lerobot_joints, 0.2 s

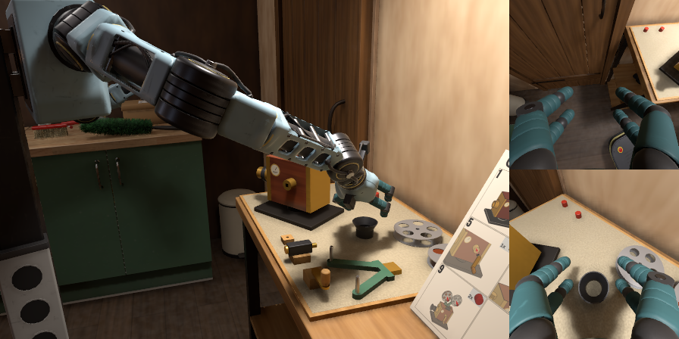R joints 35 70 -60 79 115 -22 42, 569 -410 89, 67 31 -67, 43 -90 0, 64, tips 19 -40 131, 19 40 131, -19 40 131, -19 -40 131. L joints 11 42 -12 121 44 -75 96, 521 220 209, 58 -28 -76, -42 -91 1, 57, tips 19 37 131, 19 -37 131, -19 -37 131, -19 37 131. Torso joints 825. Base. Camera -81 -1028 456, 48 82 -31, 85 -52 -5
{"right_j1.pos": 34.6, "right_j2.pos": 70.3, "right_j3.pos": -60.3, "right_j4.pos": 79.4, "right_j5.pos": 114.6, "right_j6.pos": -21.7, "right_j7.pos": 42.0, "right_grip.pos": 57, "right_thumb_x.pos": 18.7, "right_thumb_y.pos": -39.9, "right_thumb_z.pos": 131.1, "right_index_x.pos": 18.6, "right_index_y.pos": 40.2, "right_index_z.pos": 131.2, "right_middle_x.pos": -18.6, "right_middle_y.pos": 39.8, "right_middle_z.pos": 130.9, "right_ring_x.pos": -18.6, "right_ring_y.pos": -39.5, "right_ring_z.pos": 130.8, "left_j1.pos": 11.5, "left_j2.pos": 41.6, "left_j3.pos": -12.1, "left_j4.pos": 121.1, "left_j5.pos": 44.4, "left_j6.pos": -75.2, "left_j7.pos": 96.5, "left_grip.pos": 51, "left_thumb_x.pos": 18.6, "left_thumb_y.pos": 37.0, "left_thumb_z.pos": 131.1, "left_index_x.pos": 18.6, "left_index_y.pos": -36.7, "left_index_z.pos": 131.2, "left_middle_x.pos": -18.6, "left_middle_y.pos": -37.4, "left_middle_z.pos": 130.9, "left_ring_x.pos": -18.6, "left_ring_y.pos": 36.7, "left_ring_z.pos": 131.3, "t1.pos": 825.1, "forward.pos": 0.0, "left.pos": 0.0, "turn_left.pos": 0.0}

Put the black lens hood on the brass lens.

{"right_j1.pos": 33.7, "right_j2.pos": 69.5, "right_j3.pos": -59.9, "right_j4.pos": 78.6, "right_j5.pos": 115.3, "right_j6.pos": -21.3, "right_j7.pos": 40.6, "right_grip.pos": 57, "right_thumb_x.pos": 18.7, "right_thumb_y.pos": -40.3, "right_thumb_z.pos": 131.0, "right_index_x.pos": 18.6, "right_index_y.pos": 40.0, "right_index_z.pos": 130.5, "right_middle_x.pos": -18.6, "right_middle_y.pos": 39.9, "right_middle_z.pos": 130.9, "right_ring_x.pos": -18.6, "right_ring_y.pos": -39.8, "right_ring_z.pos": 130.8, "left_j1.pos": 11.5, "left_j2.pos": 41.6, "left_j3.pos": -12.1, "left_j4.pos": 121.1, "left_j5.pos": 44.4, "left_j6.pos": -75.3, "left_j7.pos": 96.5, "left_grip.pos": 52, "left_thumb_x.pos": 18.6, "left_thumb_y.pos": 37.2, "left_thumb_z.pos": 131.1, "left_index_x.pos": 18.6, "left_index_y.pos": -36.7, "left_index_z.pos": 131.1, "left_middle_x.pos": -18.6, "left_middle_y.pos": -37.7, "left_middle_z.pos": 131.2, "left_ring_x.pos": -18.6, "left_ring_y.pos": 36.6, "left_ring_z.pos": 131.3, "t1.pos": 825.1, "forward.pos": 0.0, "left.pos": 0.0, "turn_left.pos": 0.0}
